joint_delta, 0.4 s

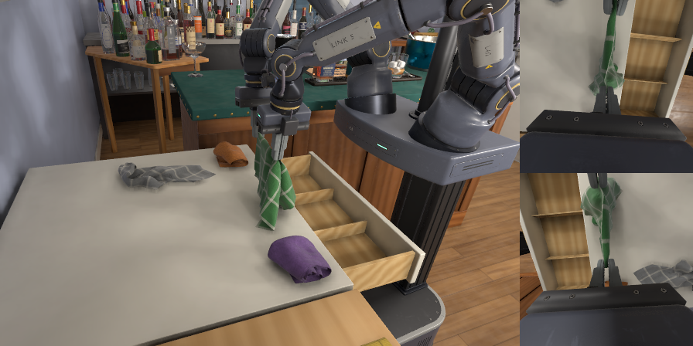R joints 1 44 19 97 -34 47 -48, 485 -84 952, 1 15 -99, 100 -7 0, 7. L joints 6 52 33 92 -45 55 -46, 494 48 952, -1 -16 -99, -100 6 0, 2. Torso joints 584. Base. Camera 837 680 1301, -37 -79 -49, -91 41 4

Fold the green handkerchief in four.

R500500500500501501499497 L500501500499500501499499 B500500500
